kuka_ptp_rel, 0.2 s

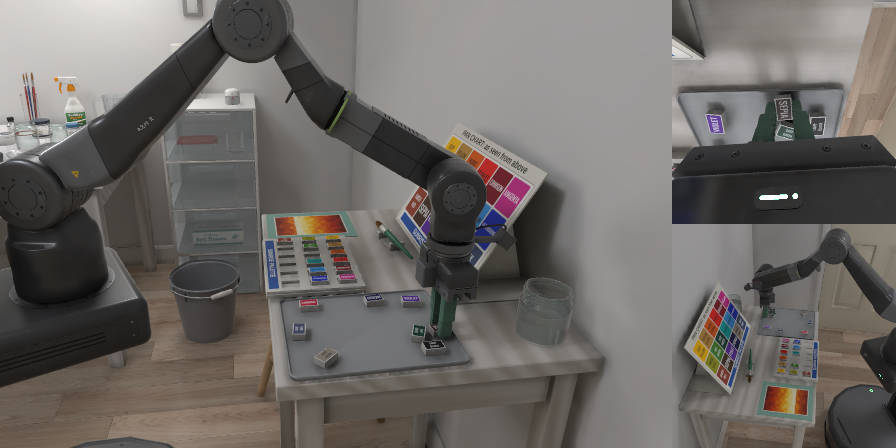R joints 36 61 58 0 62 -16, 543 -433 823, 0 0 -100, -34 -94 0, 19. Torso joints 431. Base. Camera 2 -936 1292, 51 77 -39, 83 -55 2

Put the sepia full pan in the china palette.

PTP_REL {A1 -0.03, A2 -0.08, A3 0.01, A4 0.00, A5 0.07, A6 0.03}
GRIP(15.3)
